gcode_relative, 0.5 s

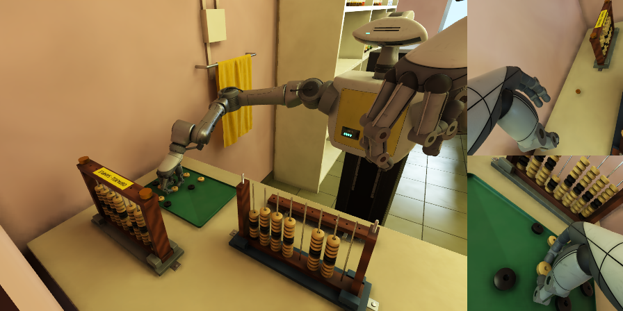R 671 -472 7, 0 0 -100, 99 17 0, 11, tips 17 32 122, 18 70 123, 7 47 78, -11 44 70. L 702 210 433, 0 0 -100, -87 50 0, 54, tips 13 -16 134, 26 -86 135, 6 -86 135, -11 -44 71. Base. Camera 1015 250 577, -59 -64 -49, -71 70 -6

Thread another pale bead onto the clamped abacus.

T1 G91 G1 X-1.2 Y24.0 Z40.9 A0.0 B0.0 C0.0 S0.0
T1 M100 (thumb) 0.1 1.2 0.5
T1 M100 (middle) 0.0 0.1 -3.7
T1 M100 (ring) 0.0 0.1 -4.1
